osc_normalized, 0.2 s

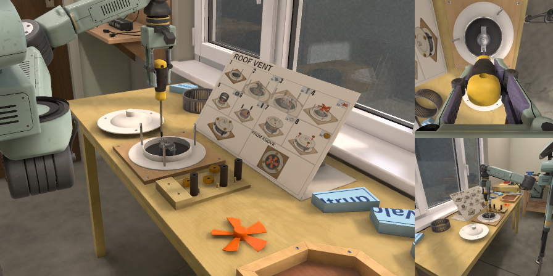R 627 343 233, 0 0 -100, -100 0 0, 35. Base. Camera 135 -740 568, 47 78 -40, 86 -51 1

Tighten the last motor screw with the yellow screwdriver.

[-0.004, -0.002, -0.002, 0.000, 0.000, 0.649, 0.57, 0.000, 0.000, 0.000]
